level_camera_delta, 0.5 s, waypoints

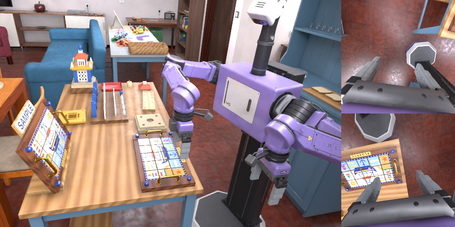R 69 526 721, 0 100 0, 23 0 -97, 93. L 325 541 550, 0 100 0, -23 0 97, 94. Base. Camera 733, 3 48 88, 100 -6 0

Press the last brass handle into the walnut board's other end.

R514484497500500500500 L500500500500500500500 B500500500
